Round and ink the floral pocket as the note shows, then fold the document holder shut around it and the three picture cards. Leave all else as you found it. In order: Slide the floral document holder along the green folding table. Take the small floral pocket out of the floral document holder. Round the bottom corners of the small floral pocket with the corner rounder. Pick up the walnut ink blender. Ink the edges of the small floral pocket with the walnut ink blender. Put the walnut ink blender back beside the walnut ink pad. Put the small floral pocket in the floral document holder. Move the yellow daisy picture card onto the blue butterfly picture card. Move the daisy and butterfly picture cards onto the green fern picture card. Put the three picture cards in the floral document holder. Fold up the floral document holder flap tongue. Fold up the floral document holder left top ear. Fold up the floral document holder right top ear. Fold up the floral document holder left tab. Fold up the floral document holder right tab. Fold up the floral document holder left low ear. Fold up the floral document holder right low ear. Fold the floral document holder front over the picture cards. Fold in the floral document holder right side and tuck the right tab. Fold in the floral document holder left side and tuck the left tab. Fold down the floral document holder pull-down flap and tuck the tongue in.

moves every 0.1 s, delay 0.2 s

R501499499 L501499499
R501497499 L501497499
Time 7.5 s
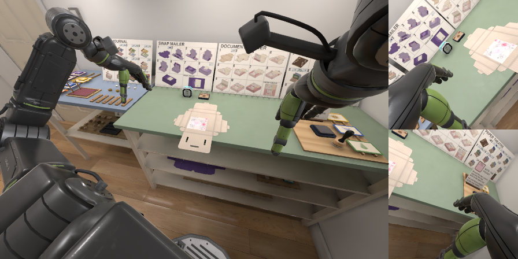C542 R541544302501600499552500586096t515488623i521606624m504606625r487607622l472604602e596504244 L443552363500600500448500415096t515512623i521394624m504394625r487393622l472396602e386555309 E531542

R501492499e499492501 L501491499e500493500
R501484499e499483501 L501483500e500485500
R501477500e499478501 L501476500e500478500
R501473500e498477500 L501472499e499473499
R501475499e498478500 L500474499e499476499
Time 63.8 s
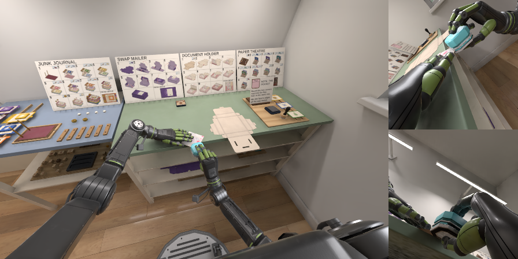C544 R500622344461495592501400495033t515522625i524570625m507570625r490541562l478540556e561629242 L469636362533594506406533489029t555396575i526357597m504347602r482355597l460377585e423597287 E488544

R513498486r500501497l500501498
R517499489
R520499491r500501498l500501498
R521498492
R521498492
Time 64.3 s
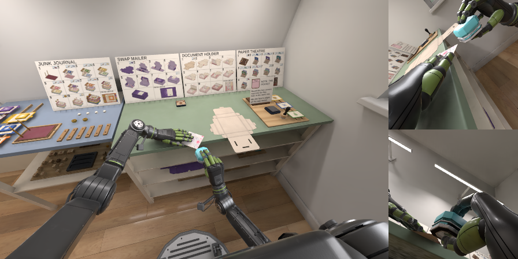C544 R507622337461495592501400495033t516522625i524570625m507570625r490541558l478541553e567627236 L469636362532594506406533489029t555396575i526357597m504347602r482355597l460377585e423597287 E488544

R520499492
R512499495 Lm503513513
hold
hold
hold
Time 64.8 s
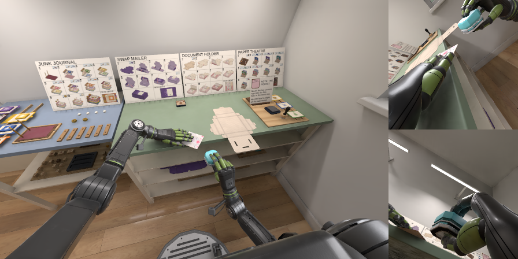C544 R516622333461495592501400495033t516522625i524570625m507570625r490542557l478542551e573624232 L469636362532594506406533489029t555396575i526357597m504347602r482355597l460377585e423597287 E488544

hold
Lm503514513e494495502
Le488491503
Rt502511498m499495498r499501499 Le487488504
Le488488504
Le488487505
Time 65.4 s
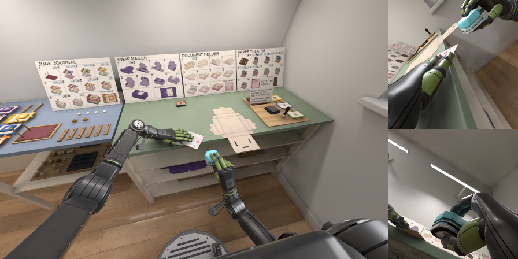C544 R516622334461495592502400495033t516522625i524570625m507570625r490542557l478542551e573624232 L469636362532594506406533489029t555396575i526357597m505347602r482355597l460377585e419594287 E488544

Le490487505
Le491486505
Le492486506
Lm502513512e493486506
L499506497e494486505
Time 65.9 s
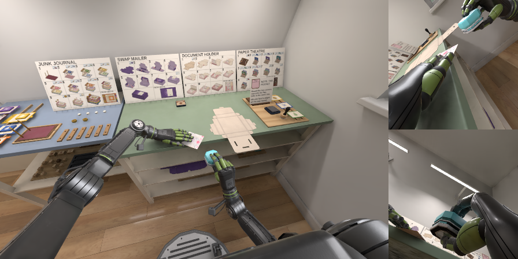C544 R516622334461495592502400495033t517521625i523570625m506569625r489543556l478542551e573625232 L469636362533594506406533489029t555396575i526357597m505347602r482355597l460377585e413588289 E488544

L499507494499496504500e486494496
L500506489499489504500
L502506485498483504500
L503506483498481504500m500514513
L505506483499479504500
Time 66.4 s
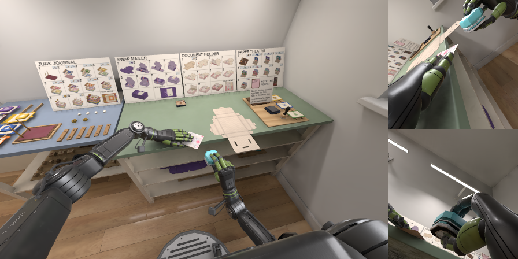C544 R516622333461495592502400495033t517521625i523570625m506569625r489543556l478542551e573624232 L470636360531595509408532478030t555396575i526357597m506346601r482355597l460377585e402586285 E488544

L506506483498478503500i501500500m498514514
Rt499512498m500496499 L507506484498480502500
L507506487498483502500m496514514e490486499
L508505488497485502500m496515514e496497498
L508505488497485502500m496514513e501514493
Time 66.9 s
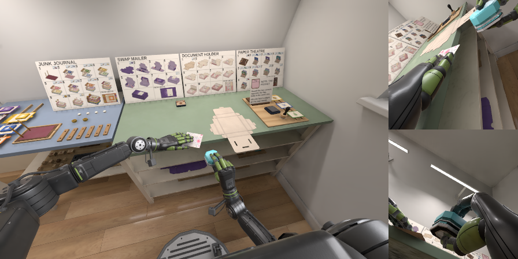C543 R516622334461495592502400495033t517521625i523570625m506569625r489543556l478542551e573624233 L473636353525595520422532446030t555396575i527357597m507346602r482355597l460377585e391581279 E488544

L510506488497482502500m496514513e508532486
L512506487497478503500e516542484
L515506487497475503500e525544486
L517506488497472502500e534542489
L519505489497471501500e541537494
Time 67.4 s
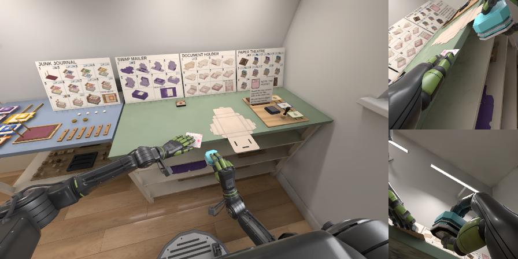C543 R516622334461495592502400495033t516521625i523570625m506569625r489543556l478542551e573624232 L480636347518595527443532425029t555396575i527357597m504347602r482355597l460377585e396597272 E488544

L520505490496471501500m499513512e547531499
L521505492496472501500e550525502
L521505493497473501500e552519503
L520505494497475501500
L518505495496477501500
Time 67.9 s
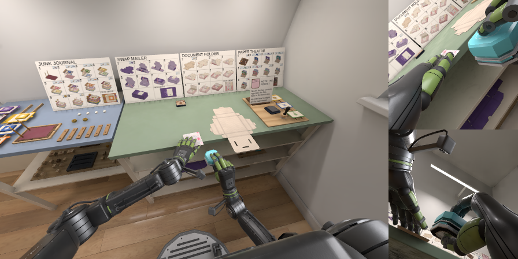C543 R516622334461495592502400495033t516521625i523570625m506569625r489543556l478542551e573624232 L490636343505595532486532406029t555396575i527357597m503347603r482355597l460377585e419612270 E488544

L517505497496479501500e544502507
L515505498496481500500m500513512e537494512
L510504499497487500500m501513512e524493511
Rt502512498m500496498 L504504498497494500500
L501497497e502494508
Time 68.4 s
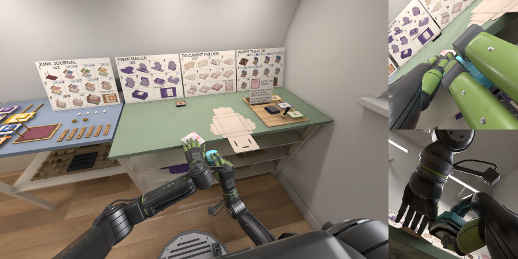C543 R516622334462495592502400495033t515521625i523570625m506569625r489543556l478542551e572624232 L499636342492595531522532408029t554396575i527357597m504347602r482355597l460377585e439613274 E488544

L501485498t502501500e497485518
L500477499e496479522
L499474500m500505504
L492480504499510500500m500493494
L482490509499525500500m500491492
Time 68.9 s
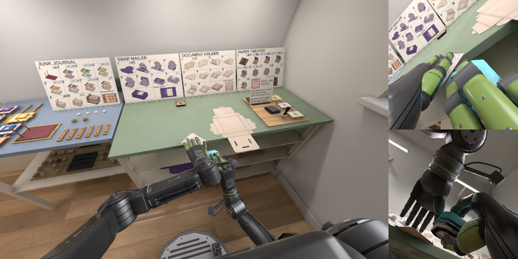C544 R516622333461495592502400495033t516521625i523570625m506569624r489543556l478542551e572624232 L499629341491595529524530408024t556396575i527357597m504359613r482355597l460377585e438606281 E488544

L473496514500535500500m500491491
L471498515500539500500m500494494
L472498515500539499500
L474498515500539499500
L476497514500534499500e455459501
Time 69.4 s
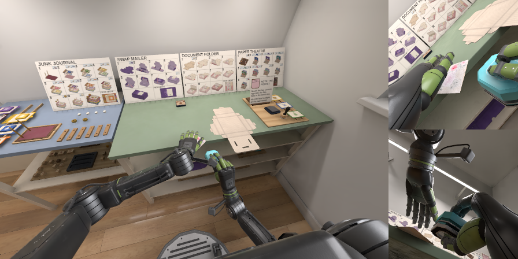C544 R516622333461495592501400495033t516521625i523570625m506569624r489543556l478542551e573624232 L490626347505596528474529408030t556397575i527357597m504348603r482355597l460377585e409598280 E488544

L480496511501527498500e469461505
R500499499 L483497509500522498500
L484498509500520499500e488472506
L484498510500519500500e496485504
L485499510500519500500e502496503
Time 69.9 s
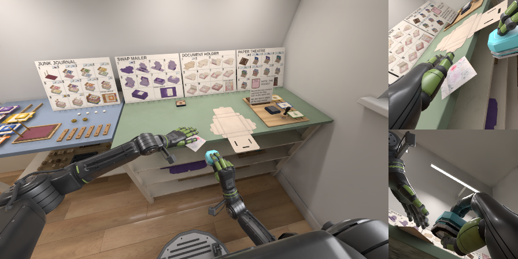C544 R516622333461495592501400495033t516521625i523570625m506569624r489543556l478542551e573624232 L480625353520596521430529434030t556397575i527357597m504347602r482355597l460377585e393579282 E488544

L487498509500519499500e508507503
L487498509500520499500e515515504
L484499510500524500500e524517509
L482498511500528500500e532506518
L485498509500524500500
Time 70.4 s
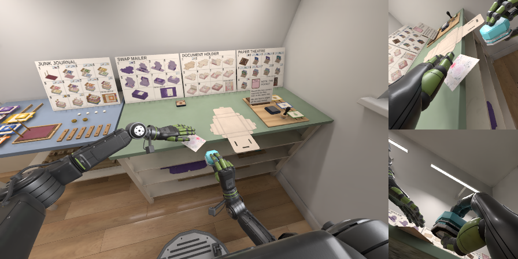C544 R516622333461495592501400495033t516521625i523570625m506569624r489543556l478542551e573624232 L472624358527596512411529464030t556397575i527357597m504347602r482355597l460377585e400583284 E488544

L493497504501513500500
L498499500
hold
hold
hold
